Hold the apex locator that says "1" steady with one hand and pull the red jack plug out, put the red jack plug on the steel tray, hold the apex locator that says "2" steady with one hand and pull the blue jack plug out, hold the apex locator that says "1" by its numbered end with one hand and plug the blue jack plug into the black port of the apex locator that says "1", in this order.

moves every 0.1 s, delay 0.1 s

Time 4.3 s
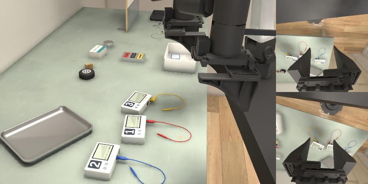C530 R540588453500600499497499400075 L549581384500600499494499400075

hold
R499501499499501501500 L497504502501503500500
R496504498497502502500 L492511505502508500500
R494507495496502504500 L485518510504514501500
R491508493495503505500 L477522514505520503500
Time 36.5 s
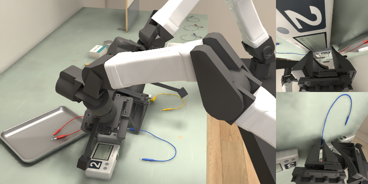C530 R498633426469585457478450416006 L481633419512576564403494524060

R483505506
R482504506502503506500 L518539483490499490500
R477501507502504508500 L525540482490500488500
R470499509502505510500 L532542481489500485500
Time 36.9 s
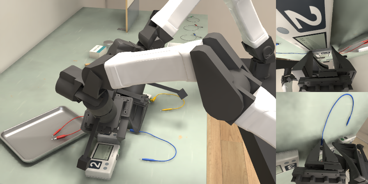C530 R498634426469585458478450416006 L482633419513575564403495525060

R464497511502506513500 L538543479488500482500
R459496512503507515500 L544544478487501480500
R458496512 L545544478487501479500
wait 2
R477500508502505508500 L530541479489500486500
R492504505502502501500 L518539480490499491500
R493505506 L516539482490499491500
R490504508502503503500
R486496508502503505500
R484487508501503507500
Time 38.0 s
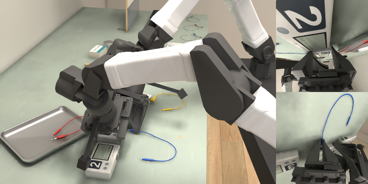C530 R498634426470585458478450416006 L481633419512575565403495524060

R483484507501503508500 L518539482490499491500
R481481507500503509500 L519539482
R475478508500504511500 L526541482489500488500
R468476509501505514500 L533543480489500485500
R462475510501506517500 L540543479488501482500
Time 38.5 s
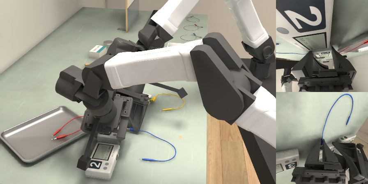C530 R498633426469585458478450416006 L481633419512575565403495524060

R457475511501507519500 L545544478487501479500
R458477512 L546544478
R460476511
hold
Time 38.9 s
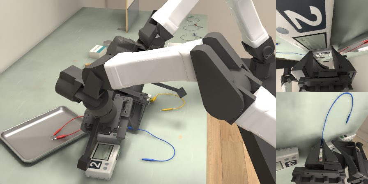C530 R497632427467585459478450416006 L482633420513575565403495524060

R460476511
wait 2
R454480513501505517500 L562555470482502473500
R445482516502505518500 L578563464477502466500
R428476520502508524500 L594564460475503459500
R411467525502512531500 L610562457473504452500
R396456531503516538500 L625560455471504445500
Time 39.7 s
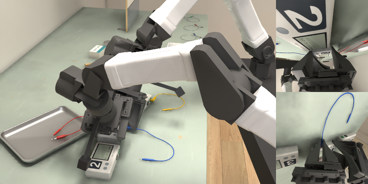C530 R495632427468585458480451415006 L482633420514575565403496525060

R379445538503520545500 L641557452469505439500
R364432545503523552500 L654552450467505432500
R355422551504526557500 L665547447465505427500
R352420552504525558500 L667546447464505426500
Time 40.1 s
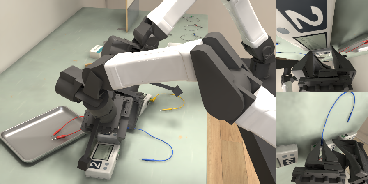C530 R493632428468585459480452415006 L484634420515575565403498525060

R351421552503523557500
R351423551503522557500
R353425549504522557500 L664546446
R367431539504522554500 L652550448466505433500
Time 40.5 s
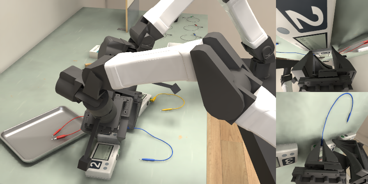C530 R493632429473586457481451415006 L484634420515575564403498525060

R384439529503520549500 L637554451469505440500
R400449522502517543500 L622558453471504447500
R417459517502515537500 L606561456473504454500
R435469512502512530500 L590562458475503461500
R453478508501510524500 L573562461477502468500
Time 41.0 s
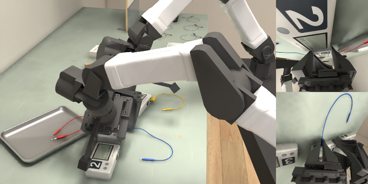C530 R494632428474586456480451415006 L482633420514575565403497524060

R471486504501507517500 L557557466481502475500
R489493499501504509500 L539550472484501482500
R507499496502501502500 L521545476487500490500
R521503494501499496500 L505540479489498497500
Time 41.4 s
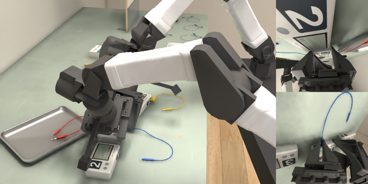C530 R495632426472585455480449416006 L481633419512575565403495524060

R523504496502499494500 L499539480490498499500
R520504497502499494500 L499537483491499499500
R508502501502500498500 L503528487493500497500
R496501505502501501500 L508520491495501496500
R494501505 L509519492
R494501504502501501500 L508520490495500495500
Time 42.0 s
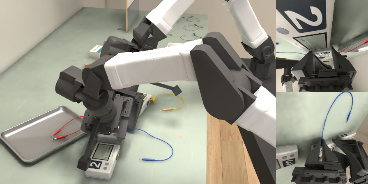C530 R495632427471585456480449416006 L481633419512575566403495524060

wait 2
R496500502501501501513 L505513495497500497515
R497500501501500501500 L502507498499500499500
R497500501500500501500 L501507498500500499500
R498501504 L500505497
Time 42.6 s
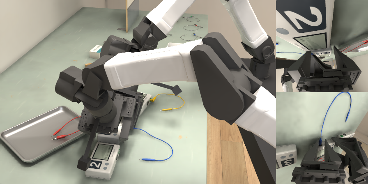C530 R495632426471584454481448417019 L481633419511574566403494524075

R502494507501500500500 L499486500501500500500
R507486511 L496466501502500502500
R511476515 L496455501502500503500
R514468517 L499451499
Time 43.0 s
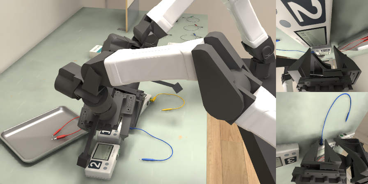C530 R497629429471585455480449416019 L481627419512574566403495524075

R517462517 L506451491501500502500
R521461517 L512451483501500501500
R524462516 L516453478
R522466514 L516458476
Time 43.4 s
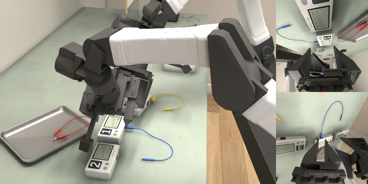C530 R503615435470584456480449416019 L485613414512575566403495524075

R518473511 L514469480
R514481509 L511479485
R510489506 L508488491
hold
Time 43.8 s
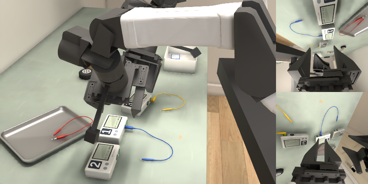C530 R508608438470585456480449416019 L488605408512575565403495523075

hold
hold
hold
hold
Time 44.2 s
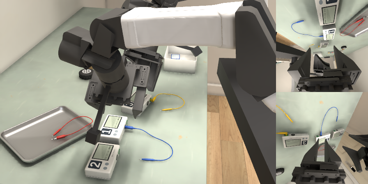C530 R508608438470585456480449416019 L488606408512575565403495523075

hold
hold
hold
hold
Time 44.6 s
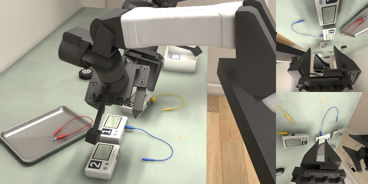C530 R508608438470585456480449416019 L488606408512575565403495523075

done
